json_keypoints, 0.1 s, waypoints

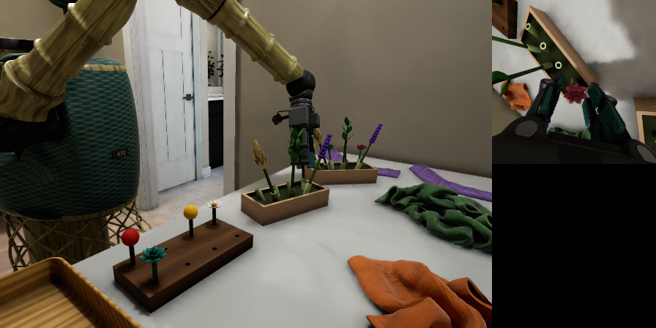R 728 174 109, 23 -42 -88, 4 91 -42, 44. Camera 946 -607 334, -43 85 -29, 89 46 2
{"arm": {"points": [700.7, 224.4, 214.2, 726.7, 145.3, 122.0, 729.0, 203.7, 95.0]}}

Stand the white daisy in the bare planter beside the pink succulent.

{"arm": {"points": [698.3, 228.3, 224.4, 723.9, 149.5, 131.8, 726.4, 208.0, 105.1]}}
